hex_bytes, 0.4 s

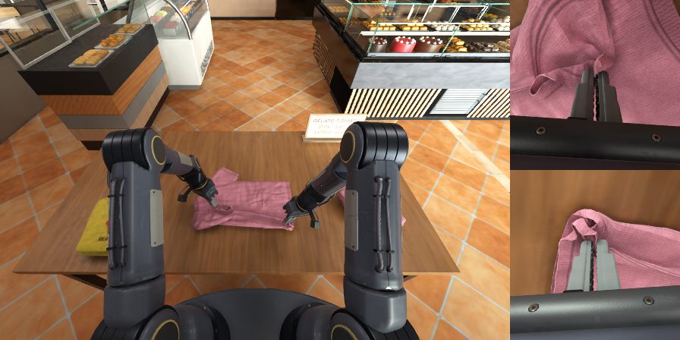R 135 765 400, -33 94 0, -90 -32 -31, 4. L -177 754 470, 27 96 -9, -77 27 58, 2. Base. Head 0 49. Camera 1592, 0 75 66, 100 0 0

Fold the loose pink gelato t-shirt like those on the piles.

7E27EB8227ED7FF94AF9F7B385786084D7EC710FA7800800800800800
